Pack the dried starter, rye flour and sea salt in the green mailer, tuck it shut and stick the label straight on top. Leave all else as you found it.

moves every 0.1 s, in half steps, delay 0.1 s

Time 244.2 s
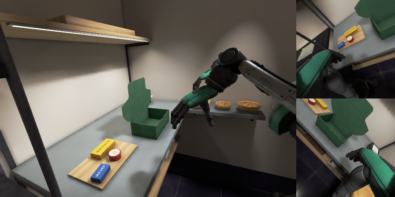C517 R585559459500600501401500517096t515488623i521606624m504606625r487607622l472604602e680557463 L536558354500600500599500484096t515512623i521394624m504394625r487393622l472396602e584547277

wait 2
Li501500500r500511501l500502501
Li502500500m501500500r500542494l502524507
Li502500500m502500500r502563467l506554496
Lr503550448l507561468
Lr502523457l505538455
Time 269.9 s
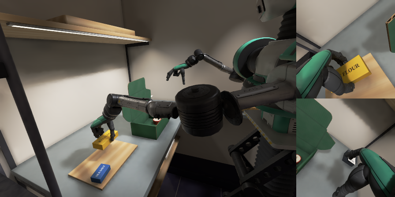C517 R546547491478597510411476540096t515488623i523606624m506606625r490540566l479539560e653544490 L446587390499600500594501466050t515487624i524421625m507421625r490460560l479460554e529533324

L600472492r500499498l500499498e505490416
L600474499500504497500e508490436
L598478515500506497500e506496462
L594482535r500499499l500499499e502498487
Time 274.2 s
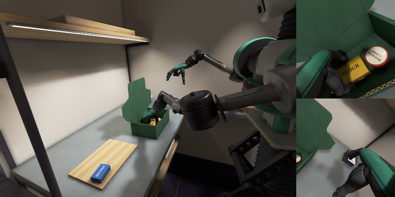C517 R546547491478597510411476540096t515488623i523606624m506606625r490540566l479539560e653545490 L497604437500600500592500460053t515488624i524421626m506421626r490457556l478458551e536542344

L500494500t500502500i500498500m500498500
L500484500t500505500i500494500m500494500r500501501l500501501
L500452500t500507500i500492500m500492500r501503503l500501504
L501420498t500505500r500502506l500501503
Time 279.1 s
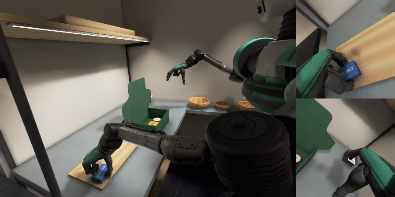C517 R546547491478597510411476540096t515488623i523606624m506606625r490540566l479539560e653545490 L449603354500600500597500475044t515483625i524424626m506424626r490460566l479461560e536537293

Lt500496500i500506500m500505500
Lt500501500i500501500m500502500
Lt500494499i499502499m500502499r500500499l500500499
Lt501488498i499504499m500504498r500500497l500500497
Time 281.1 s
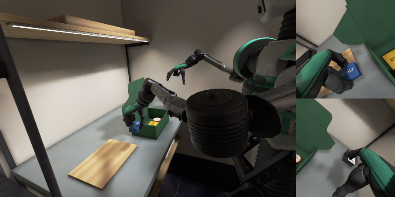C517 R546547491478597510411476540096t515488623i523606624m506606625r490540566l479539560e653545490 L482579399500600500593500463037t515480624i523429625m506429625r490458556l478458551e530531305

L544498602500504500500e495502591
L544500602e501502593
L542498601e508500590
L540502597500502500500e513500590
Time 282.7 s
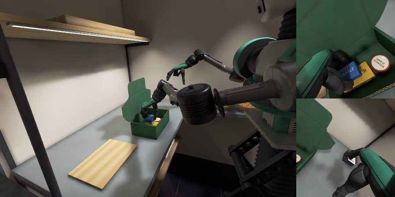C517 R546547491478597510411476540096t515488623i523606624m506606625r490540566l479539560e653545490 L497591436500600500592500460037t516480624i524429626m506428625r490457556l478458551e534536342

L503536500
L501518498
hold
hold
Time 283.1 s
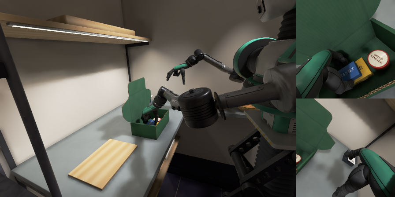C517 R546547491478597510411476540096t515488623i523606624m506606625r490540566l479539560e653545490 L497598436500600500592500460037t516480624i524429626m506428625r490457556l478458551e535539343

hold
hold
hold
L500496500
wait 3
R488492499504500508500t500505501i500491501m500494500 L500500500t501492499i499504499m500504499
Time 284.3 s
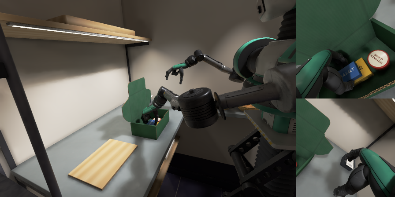C517 R541544491469594514414466539081t515498624i523592625m506596625r490541566l479539560e652545490 L497598436500600500592500460040t516483624i524428626m507428626r490457556l478458551e535539343

R462480491513500530500t500512500i500487500m500488500 L500484500t500502500i500497500m500497500
R463480490513498530500t500513500i500488500m500488500 L498454499t500507500i500491500m500491500r500501504l500501503
R462480487513498530500t500511500i500488500m500488500 L500424497
R462480484511500526500t500510500i500495500m500488500e483504502 L497408490t499504500r500502507l501502506e484458485
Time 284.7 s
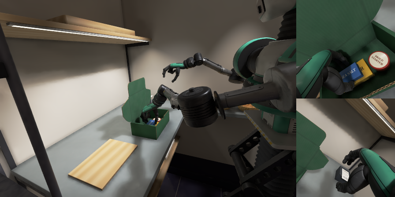C517 R532540489450584522423445534052t515512624i524577625m506581625r490541566l479539560e651547490 L497593436500600500592500460047t516485624i524423626m507423626r490457557l478459551e534538342

R459478482509500522500t500509500i500495500m500493500e475486514 L491410481503500500500e484458478
R457478478504498508500t500504500i500497500m500495500e463450530 L484430471509498494500r500499503l500500503
R457478478498498496500t500503500i500497500m500497500e453426537 L481454461516498492500r500500502l500500502
R459478482496502489500t500502499m500498499e441454526 L479468455519498491500r500500502l500500502
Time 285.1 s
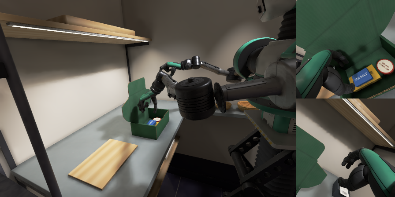C517 R523535486439575527432433530031t515523624i524569625m506570625r490541566l479539560e645543493 L495575433501600503592501460057t515489624i524417626m507417626r490459563l478460557e531530337

R458476479494502485500t499500500m500499500e414514501 L474470448522498491500r500501502
R453474465491500481500t500503500i500498500m500498500e386546485 L471470441523498489500
R449472455491498478500t501512497i499494498m500494498r500500497l500501498e375540477 L469468435524498491500r500501501
R442470447489498477500t500501500i499500500m501500500r500500499l501500500e364514469 L466466425528496489500
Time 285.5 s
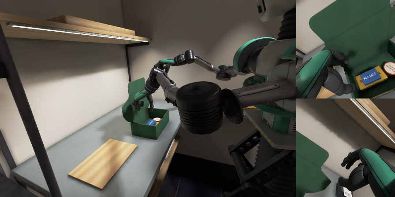C517 R514530481448582523425443534028t515525624i524567625m506568625r490541566l479539560e627542495 L490568423507598519592501462057t515489624i524417626m507417626r490459565l478460559e529531321

R437468444489500474500t500498501i500502501m500502501 L461462419530496487500
R438474446489500472500i501503501m500503501r500500501l500500501e375472460 L456462418532496487500
R441480456489500472500e397458461 L454466428532498487500
R445488467489500472500 L450478450532498487500
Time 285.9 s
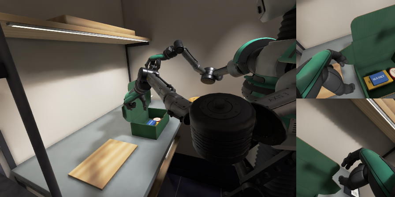C517 R502526469465592515416462538026t515527624i523567626m506567625r490540566l479539559e599542487 L482560407514591540593501465057t515489624i524417626m507417626r490460566l478460559e532533301

R446494475489500474500 L442488477532496487500
R447500481489500474500 L438502504531496488500
R452504484489500477500 L436510522528496489500
R461504489491500481500 L445514527524496491500
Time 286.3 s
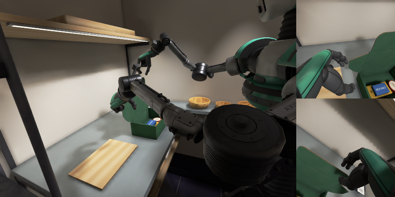C517 R491525463486599507410484540026t515526625i524567625m506567625r490541566l478539559e581533477 L471557401521577560594501466057t515489624i524417626m507417626r490460566l478460559e534537297

R472504491494500485500 L461512523516496495500
R486500495 L480506513508498499500
hold
hold
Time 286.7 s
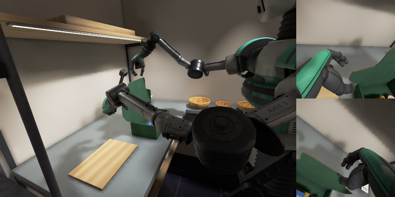C517 R484526460497600502409497540026t515526625i524567625m506567625r490541566l478539559e574528471 L462559406524567570595500468057t515489624i524417626m507417626r490460566l478460559e533540305

hold
hold
hold
hold
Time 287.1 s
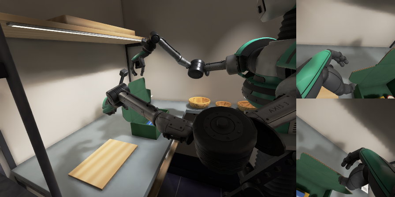C517 R485525460496600502409496540026t515526625i524567625m506567625r490541566l478539559e575528471 L462559406523567570595501468057t515489624i524417626m507417626r490460566l478460559e533540305

R500500500 L502500501
hold
hold
hold
R505514496t500503499i500499500 L503500500501502498500t500494500i500505500m500506500
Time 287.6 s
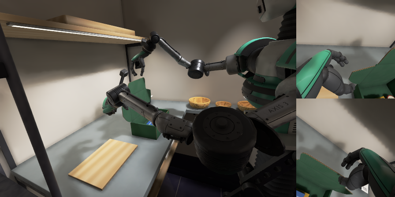C517 R484526460496600502409496540026t515526625i524567625m506567625r490541566l478539559e575528471 L462559406523567570595501468057t515489624i524417626m507417626r490460566l478460559e533540305

R509530494500502500500t501509498i499497499m500497499r500500499l501500499 L506500502t500489500i500511500m500512500
R507534498t500503500i500498500m500498500r500500501l501500500 Lt500488500i500512500m500512500
R503532500t500504499i500498499r499500500 Lt500489500m500506500
R500530500t501511497i499494499m500495499r500500498l500500498 Lt500497500i500506500m500505500
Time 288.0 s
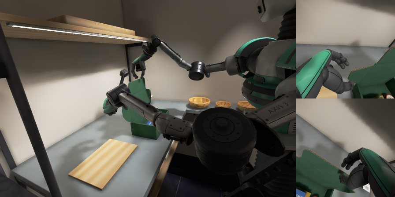C517 R485531460496600502409496541018t516532624i523565625m506565625r490540565l479539559e576531472 L463559407524567570594500467038t515480625i524427626m507428626r490460566l478460559e533541305

R500528500t500498500i500500501m500499500r500499500l500500501 Lt500497500
R501516498t500501500i500499500m500498499r500499500l500499500 Lt500498499i499503499m500503499
Rt499492502i501503501m500502501r500500501l500500501 Lt501492498i499505499m500505498r500500498l501500499
Lt500499500i500499500m500501500r500499500l501501501
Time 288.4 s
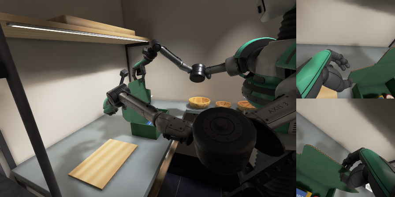C517 R486536460496600502409496541014t516534623i523563625m506563624r490540565l479539559e578535472 L463559407524567570594500467027t515475624i524433625m507432625r490460566l478460559e533541305

Li500499501m500499501r500500501
Li500498500r500500501l500500501
hold
R500500500t500505500i500494500m500495500
R500502500
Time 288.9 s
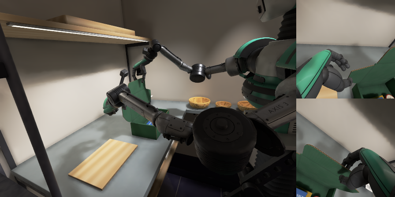C517 R486536460496600502409496541020t515529624i524564626m506564625r490540566l479539559e578535472 L463559407524567570594500467025t515473624i523433625m507433626r490460566l479461560e533541305

Ri500494500m500495500
Rt500504500i500494500m500495500
Ri500494500m500495500
Rt500504500i499493499m500495500
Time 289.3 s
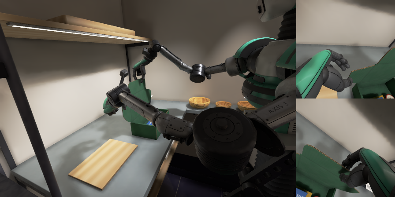C517 R485536460496600502409496541008t515535624i524557626m506558625r490540566l479539559e578535472 L463559407524567570594500467025t515473624i523433625m507433626r490460566l479461560e533541305

Rt500504500m500495500
Rt500504500i500498500m500495500
Rt500504499i499497499m500498499
Rt501512495i498493497m500496496r500501498l500500498
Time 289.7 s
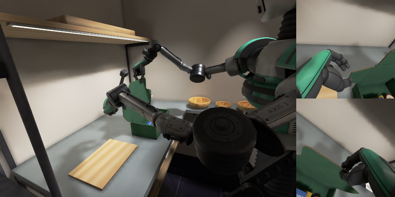C517 R485536460496600502409496541000t515537625i524553626m506553626r490540566l479539559e578535472 L463559407524567570594500467025t515473624i523433625m507433626r490460566l479461560e533541305

Rt502519491i497489495m499492494r500500497
R503500500502500504500t502520491r500500497l501500497
R510500497505500514500i497489496m499492496r500500497
R518500493511500523500r500500497l501501498
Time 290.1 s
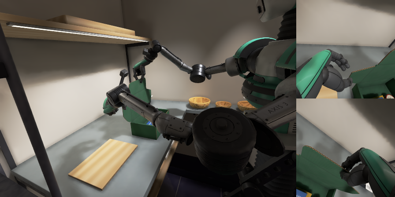C517 R486537460494600503409493541000t515539623i524552625m506552624r490540563l479539557e578535473 L463559407524567570594500467025t515473624i523433625m507433626r490460566l479461560e533541305

R523502489513500530500t502519493r500500497l501501498
R524504491513500532500r500500497l500500498
R524508491515500534500i498488495m499491496l500500498
R523512489515500534500r500501497l500500498e554528528
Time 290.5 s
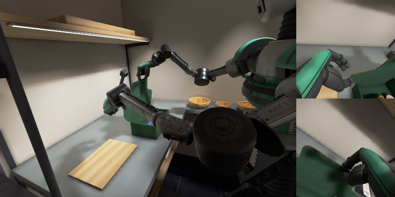C517 R489537458472595513414469540000t515540624i523552626m506553625r490540559l479540554e586542478 L463559407524567570594500467025t515473624i523433625m507433626r490460566l479461560e533541305

R523514489515500534500
R520518490515500534500
R517522490515500534500m500491495r499501499l500501499
R516524492515498534500
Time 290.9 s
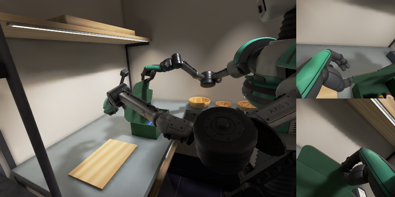C517 R493538456448582524425443535000t515540624i525552626m505553625r490541557l479540552e597548483 L463559407524567570594500467025t515473624i523433625m507433626r490460566l479461560e533541305

R516528492515498534500
R513532492516500532500t502518493i495487494r500502499l500501499
R509534494516500532500
R506538495515500534500e537526497
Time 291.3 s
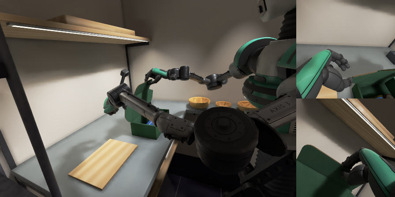C517 R497540455429563532443422526000t515541623i525553626m506553625r490543556l478542551e608554484 L463559406524567570594500467025t515473624i523433625m507433626r490460566l479461560e533541305

R505540496515500534500e534524495
R504540498516500532500e527526490
R502540497516500532500e522526487
R502540497515500531500e515524484
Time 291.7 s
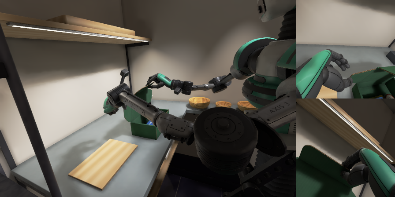C517 R499544454416538538465408516000t515541623i525553626m506554625r490543556l478542551e615559484 L463559407524567570594500467025t515473624i523433625m507433626r490460566l479461560e533541305

R501536498511500526500
R500536497507500518500
R498540499504500508500
R497536500
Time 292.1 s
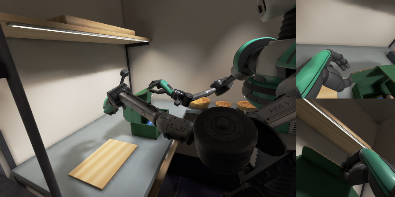C517 R500549453411520540482402509000t515540624i525553626m506553625r490543556l478542551e618563481 L463559407524567570594500467025t515473624i523433625m507433626r490460566l479461560e533541305

hold
hold
hold
R499510502499502494500t502510497i498493498m500496498
